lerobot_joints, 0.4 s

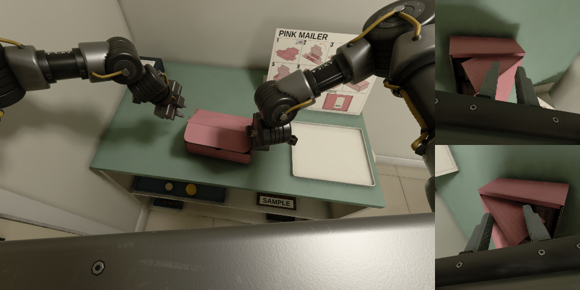R joints 87 17 -125 116 -61 -49 104, 501 -154 123, 52 0 -85, -85 12 -52, 48. L joints 82 24 -102 95 -52 -19 45, 586 91 160, 31 -29 -91, 88 -27 39, 25. Torso joints 832. Base. Camera 116 -3 730, 49 -3 -87, -6 -100 0
{"right_j1.pos": 87.3, "right_j2.pos": 16.7, "right_j3.pos": -125.1, "right_j4.pos": 115.9, "right_j5.pos": -61.5, "right_j6.pos": -48.6, "right_j7.pos": 103.7, "right_grip.pos": 43, "left_j1.pos": 81.9, "left_j2.pos": 24.0, "left_j3.pos": -101.5, "left_j4.pos": 94.5, "left_j5.pos": -52.5, "left_j6.pos": -19.4, "left_j7.pos": 45.2, "left_grip.pos": 23, "t1.pos": 831.5, "forward.pos": 0.0, "left.pos": 0.0, "turn_left.pos": 0.0}

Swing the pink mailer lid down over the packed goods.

{"right_j1.pos": 87.4, "right_j2.pos": 16.8, "right_j3.pos": -125.0, "right_j4.pos": 115.8, "right_j5.pos": -61.4, "right_j6.pos": -48.2, "right_j7.pos": 103.6, "right_grip.pos": 43, "left_j1.pos": 83.6, "left_j2.pos": 10.3, "left_j3.pos": -100.6, "left_j4.pos": 77.1, "left_j5.pos": -58.2, "left_j6.pos": -4.7, "left_j7.pos": 50.8, "left_grip.pos": 0, "t1.pos": 829.7, "forward.pos": -0.1, "left.pos": 0.0, "turn_left.pos": 0.0}
